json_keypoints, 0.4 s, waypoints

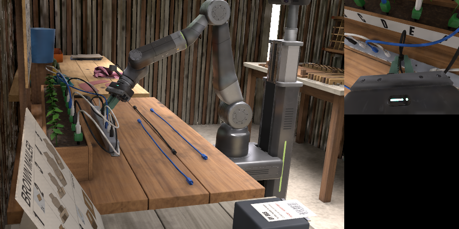R 616 2 883, 63 30 -72, 43 -90 -1, 13. Base. Camera 843 1543 1275, -30 -92 -25, -95 30 5
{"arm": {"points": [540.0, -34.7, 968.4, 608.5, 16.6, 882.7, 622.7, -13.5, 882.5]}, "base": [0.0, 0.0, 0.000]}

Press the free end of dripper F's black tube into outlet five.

{"arm": {"points": [536.7, -32.4, 962.3, 610.0, 11.7, 877.5, 618.5, -6.4, 877.8]}, "base": [0.3, -0.1, 0.001]}
